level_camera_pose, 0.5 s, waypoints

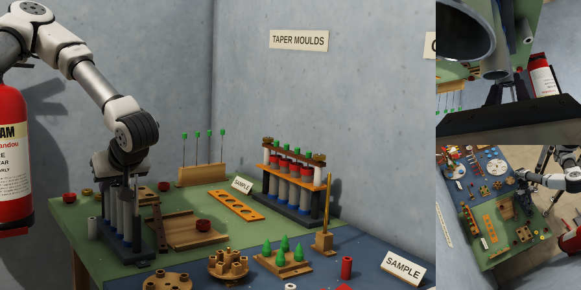R -226 329 1003, -37 67 64, -87 0 -50, 25. Base. Camera 1237, 1 23 97, 100 -3 0
R444582501463567564413500450025 B500500500

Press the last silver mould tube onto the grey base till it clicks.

R443582501464569563413500450040
